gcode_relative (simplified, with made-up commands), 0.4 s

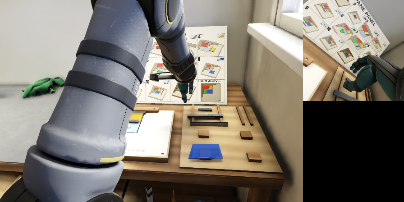R 621 -118 947, 19 -6 -98, 96 -21 20, 35, tips 13 15 104, 20 63 105, 5 63 105. Base. Camera -72 -123 1269, 88 16 -44, 14 -99 -7

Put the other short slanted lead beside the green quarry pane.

G91 G1 X18.0 Y-38.7 Z-19.9 A-1.7 B-0.2 C5.4 S34.8
